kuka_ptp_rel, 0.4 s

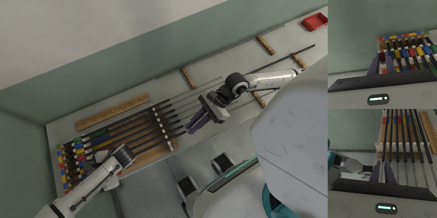R joints 52 47 -67 123 -92 57 -15, 343 1 67, -6 72 -69, 97 -12 -21, 17. L joints 110 57 -136 126 58 -106 -26, 365 460 75, 9 77 -63, 99 -11 0, 20. Torso joints 268. Base. Camera 201 147 775, 37 -13 -92, -50 -86 -8

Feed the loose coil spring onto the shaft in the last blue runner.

R: PTP_REL {A1 -3.93, A2 12.41, A3 4.09, A4 2.59, A5 9.47, A6 -0.54, A7 -11.50}
L: PTP_REL {A1 6.30, A2 4.37, A3 4.41, A4 1.14, A5 5.79, A6 -2.23, A7 -3.40}
L: GRIP(20.0)
